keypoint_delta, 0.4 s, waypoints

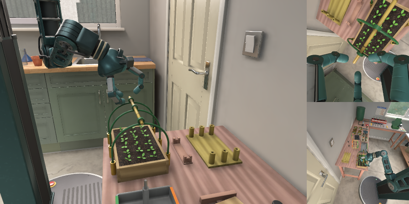R -83 217 614, 33 94 9, -91 34 -24, 52, tips 0 -33 138, 32 18 138, -29 17 138. Camera 374, 0 35 94, 100 0 0

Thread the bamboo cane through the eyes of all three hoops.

R474448518496501500504499501t500499500i498499499m500500501
